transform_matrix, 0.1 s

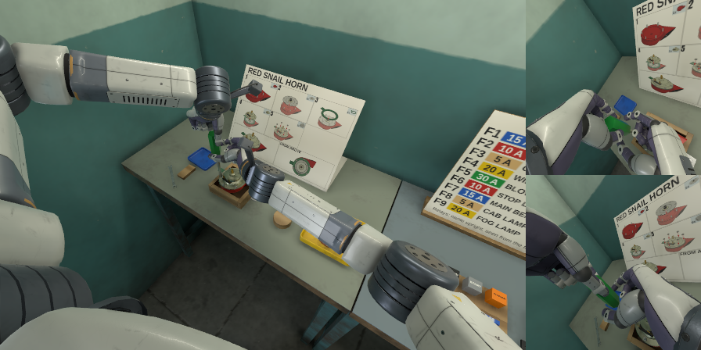R 552 368 164, -5 95 -31, 100 5 0, 23, tips 15 20 124, 15 73 125, 6 43 74, -10 40 66, -21 40 59. L 557 371 206, 0 0 -100, -63 -78 0, 11, tips 16 -28 124, 16 -64 125, 7 -44 63, -10 -42 56, -22 -41 51. Base. Head 24 48. Camera 122 32 645, 61 27 -74, 41 -91 0
right matrix: -0.015 0.999 -0.051 0.552 0.308 0.053 0.950 0.368 0.951 -0.002 -0.308 0.164; gripper: 0.023; thumb: 0.015 0.020 0.124; index: 0.015 0.073 0.125; middle: 0.006 0.043 0.074; ring: -0.010 0.040 0.066; little: -0.021 0.040 0.059
left matrix: 0.776 -0.631 -0.004 0.557 -0.631 -0.776 0.005 0.371 -0.006 -0.001 -1.000 0.206; gripper: 0.011; thumb: 0.016 -0.028 0.124; index: 0.016 -0.064 0.125; middle: 0.007 -0.044 0.063; ring: -0.010 -0.042 0.056; little: -0.022 -0.041 0.051
base: 0.000 0.000 0.000
head: 0.420 0.838

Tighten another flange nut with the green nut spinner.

right matrix: -0.014 0.999 -0.050 0.553 0.308 0.051 0.950 0.368 0.951 -0.002 -0.308 0.164
left matrix: 0.405 -0.914 -0.001 0.557 -0.914 -0.405 0.006 0.370 -0.006 -0.001 -1.000 0.206; gripper: 0.000; thumb: 0.017 -0.040 0.121; index: 0.017 -0.051 0.122; middle: 0.007 -0.045 0.063; ring: -0.010 -0.044 0.056; little: -0.022 -0.042 0.051
head: 0.418 0.837
